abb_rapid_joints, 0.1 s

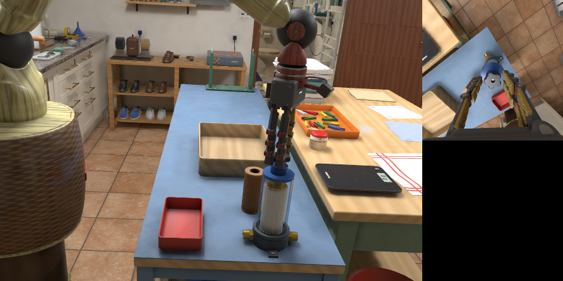R joints 31 34 22 65 0 58 -162, 646 -362 245, 0 0 -100, -74 -67 0, 54. Torso joints 302. Base. Camera 241 -1096 597, 28 88 -37, 96 -28 5
MoveAbsJ [30.5,33.9,22.3,65.4,0.0,58.0,-162.4], vmax, fine, tool0;
g_MoveTo 53.8;
Set_torso [301.7];
Set_base [0.0,0.0,0.0];

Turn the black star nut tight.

MoveAbsJ [30.6,33.4,22.5,65.8,0.2,57.5,-162.6], vmax, fine, tool0;
g_MoveTo 27.9;
